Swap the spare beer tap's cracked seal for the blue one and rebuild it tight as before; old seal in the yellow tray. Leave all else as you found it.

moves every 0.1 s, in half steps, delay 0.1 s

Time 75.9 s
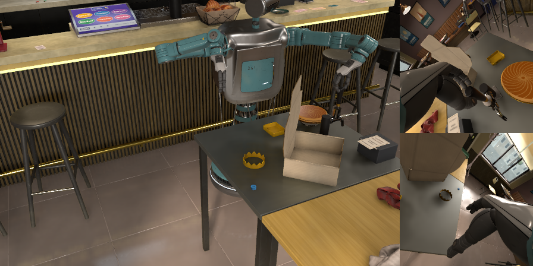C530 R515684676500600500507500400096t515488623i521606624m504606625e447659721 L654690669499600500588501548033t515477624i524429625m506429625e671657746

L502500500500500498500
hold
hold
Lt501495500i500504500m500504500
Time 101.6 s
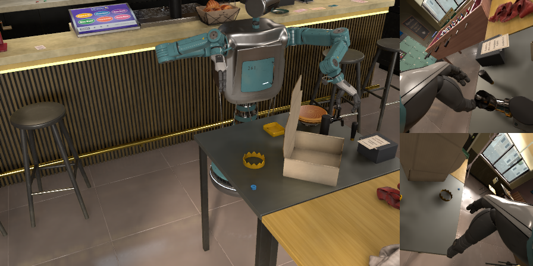C530 R515684676500600500507500400096t515488623i521606624m504606625e447660721 L663716670500600500411500546049t511483624i524419625m506419625e671655747

L471498438500556502500t508503501
L498500441500556500500t509497501
L520500455498554500500t506492500
L532500479498554500500t502490500
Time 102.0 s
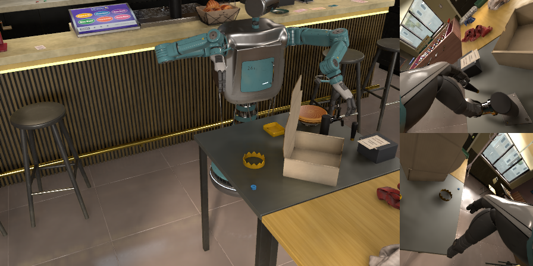C530 R515684676500600500507500400096t515488623i521606624m504606625e447659721 L656716659500600501441499581064t519497625i524419625m506419625e671657746

L532500502500556500500t497490500
L522502524500556498500t492493500e545506545
L503504541500558500500e544502547
L474506544500558500500t487509500e534504537
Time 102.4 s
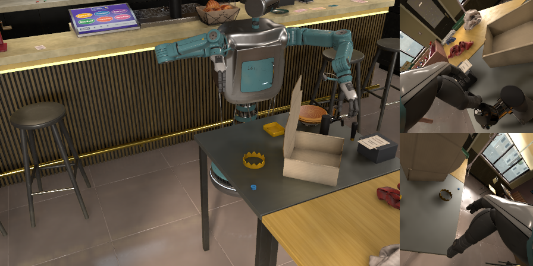C530 R515684676500600500507500400096t515488623i521606624m504606625e447660721 L661715658500600500471500596044t525477624i524419625m506419625e677658751

L447506535502558500500t491516501
L433504512502558500500t497518501
L431502490502558502500t505514501
L447502468500556502500t509505501
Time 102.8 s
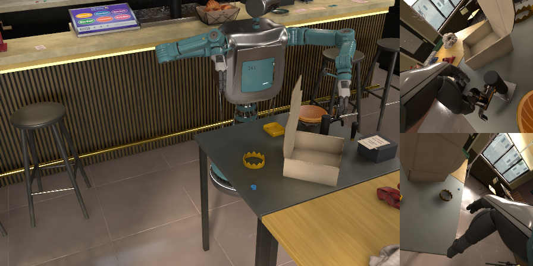C530 R516684676500600500507500400096t515488623i521606624m504606625e447660721 L654715666501600500512500599056t505489623i524419625m506419625e682659757

L467502457500556502500t510497501
L493502458500556500500t505490501
L517504471498556500500t496486500
L535504496498558502500t492487500
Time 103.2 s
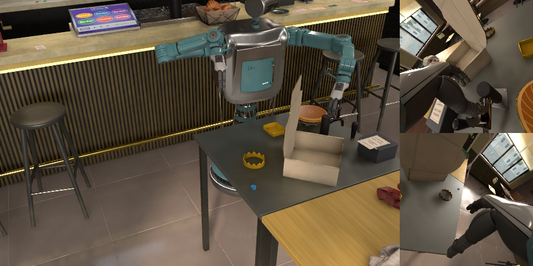C530 R515684676500600500507500400096t515488623i521606624m504606625e447660721 L646715660500600501549499587065t527499624i524419625m506419625e675665748

L541506522498560502500t485493500
L526508547500560500500t486505501
L513508561502554498500t487514502e514504513
L517508554502534500500t495520503e521500518
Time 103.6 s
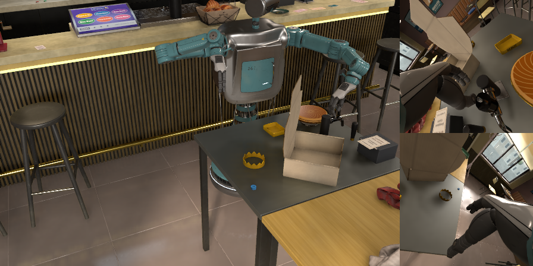C530 R515684676500600500507500400096t515488623i521606624m504606625e447660721 L651714661500600499580501560037t514470621i524419625m506419625e671669745

L522508536504514501500t505519502
L517504517t507509501
Lt506501500
L500500500t505497500
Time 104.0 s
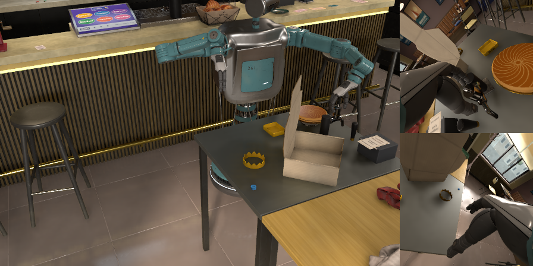C530 R515684676500600500507500400096t515488623i521606624m504606625e447660721 L655716670500600500588500547059t511492624i524419625m506419625e675669749

Lt503496500
hold
Lt501495500i500506500m500505500
Lt500490500i500511500m500511500
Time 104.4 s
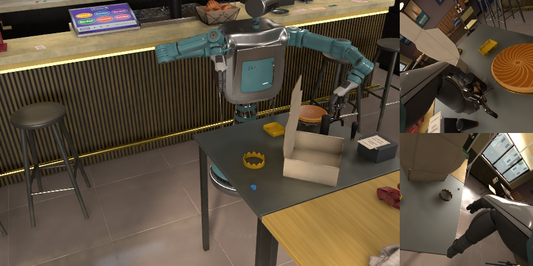C530 R515684676500600500507500400096t515488623i521606624m504606625e447660721 L655715670500600501588500547055t515488624i524419625m506419625e674669748

Lt500488500i500512500m500512500
Lt500489500m500511500
Lt500491500i500506500m500505500
Lt500497500i500501500m500499500
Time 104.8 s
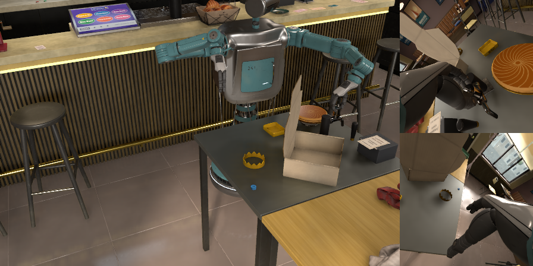C530 R515684676500600500507500400096t515488623i521606624m504606625e447660721 L654715670500600501588500547031t515476624i524430626m506431626e674669748

Lt500497499i499503499m500503499
Lt501487497i499508498m500508497
Lt502484495i499511497m500511496
hold
L502500500500486500500t501483496i498511498m499511497
L502498500500458500500t501482495i498511497
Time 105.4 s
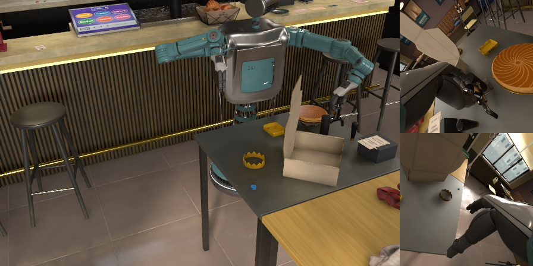C530 R515684676500600500507500400096t515488623i521606624m504606625e447660721 L654716670500600501588499548028t515474624i525432625m507432625e674669748

L502498500498432500500t501483495
L502500500498418500500t502480494i498511497m500511496
L502498500500414502500t502478494i498513497m500512496e533466544
L502498500500412502500t503476492i498514496m500513495
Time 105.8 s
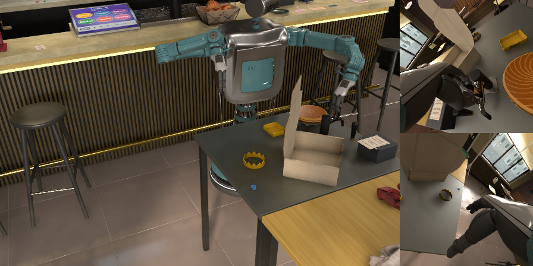C530 R515684676500600500507500400096t515488623i521606624m504606625e447660721 L654716670501600501555499584027t515474624i524432625m506433625e682667757

L502500500500414502500
L500500500498412500500
L500500500500408500500
L500500498500402500500
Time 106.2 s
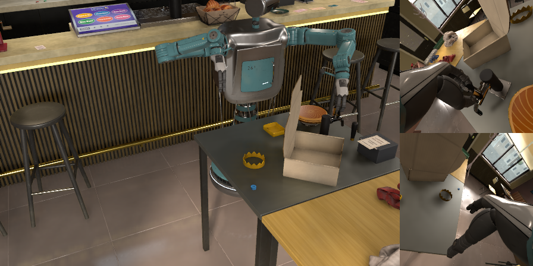C530 R515684676500600500507500400096t515488623i521606624m504606625e447659721 L655716670500600500495500600027t515474624i525433626m506433625e684659760

L500500498500396502500
L500500498500392502500
L500500498500390500500e434494435
L500498498500388500500
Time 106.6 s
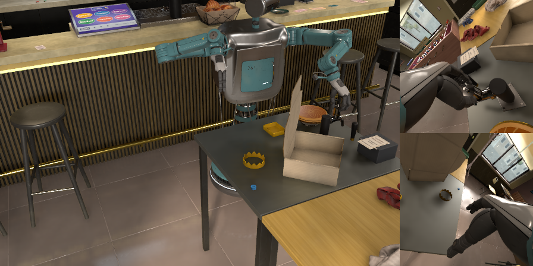C530 R515684676500600500507500400096t515488623i521606624m504606625e447659721 L655716670499600500422499563027t515475624i525434625m506434625e673657748

L500498500500388500500i498512496m500511496
L500496500500390500500
L500494500500400500500
L500494498500410500500
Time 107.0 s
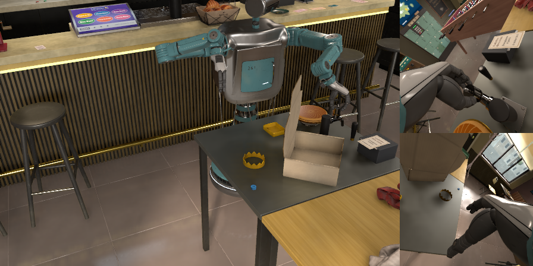C530 R515684676500600500507500400096t515488623i521606624m504606625e447659721 L655715670499600499400499490027t514475624i525434625m506434625e656661736

L500494500500432500500t504476493i497511497m500510496
L500494500500466500500
Lt504477493i498510497
Lt504478494
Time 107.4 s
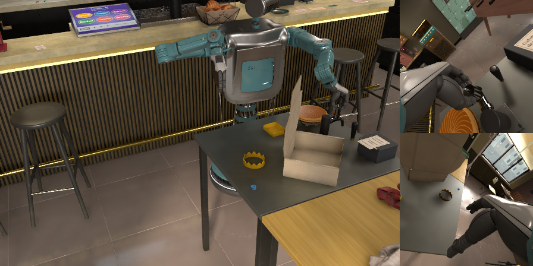C530 R515684676500600500507500400096t515488623i521606624m504606625e447659721 L654715670499600500408499461027t514475624i524434625m506433625e646663731

Lt504479494
L500500500m500510496
hold
hold
hold
L500500500
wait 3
Lt504480495m499509497
L500496500t502490498i499505499m500504499
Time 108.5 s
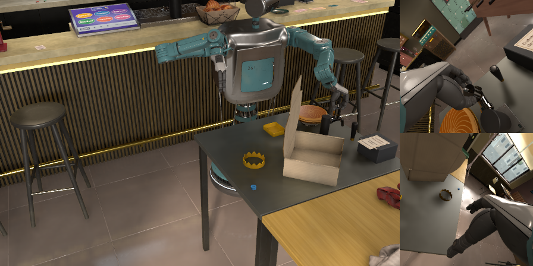C530 R515684676500600500507500400096t515488623i521606624m504606625e447659721 L654715670499600499408499461027t514475624i524434625m507433625e646663731

L502494498t499500500i500499500m501500500
Lt500501500m500499500
L500496498500504500500t500501500i500498500m500498500
L498500498500534500500t501501500i500498500m500498500
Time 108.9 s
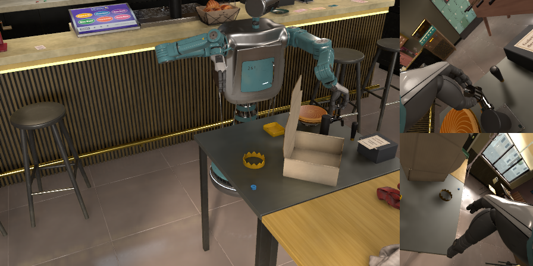C530 R515684676500600500507500400096t515488623i521606624m504606625e447659721 L655715670499600500408499461031t514478624i525432625m507432626e645663731

L496502497500568498500t500503500i500497500m500497500
L498502500500590500500t500505500i500494500m500494499
L498502502500598500500t501503500m500495499e592480553
L500502502500602500500t501501500i499497500m500497500
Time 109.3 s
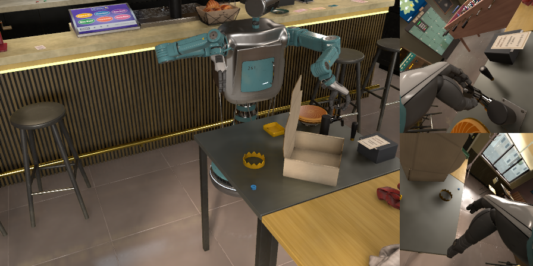C530 R515684676500600500507500400096t515488623i521606624m504606625e447659721 L654715669500600500401500510039t514481624i525427626m507427625e658661737

L500500502500604500500
L500500502500606502500e575494566
L500500502500606502500
L500500502500606500500
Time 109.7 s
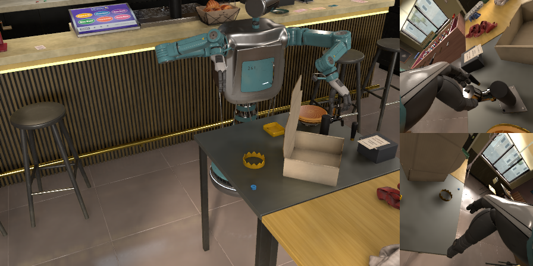C530 R515684676500600500507500400096t515488623i521606624m504606625e447660721 L654715670500600500435500576041t515481624i524426626m507425626e675659749

L500502500500606500500
L500500498500600502500e528512536
L502500498500590502500
L502500498500584500500
